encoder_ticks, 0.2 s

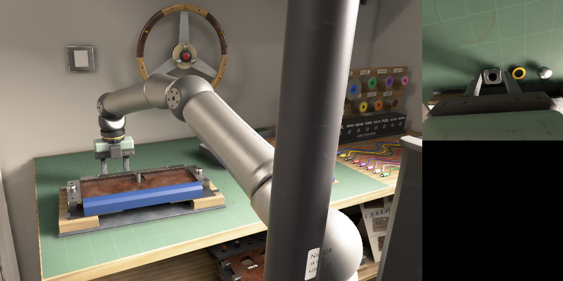R joints -9 60 11 49 -10 71 23, 720 167 870, 0 0 -100, -8 -100 0, 50. Torso joints 467. Base. Camera -287 352 1333, 84 -43 -32, -44 -90 2
1944,2734,2177,2607,1932,2859,2306,50,467,0,0,2048

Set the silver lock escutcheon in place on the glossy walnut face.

1944,2735,2176,2609,1931,2857,2306,50,467,0,0,2048
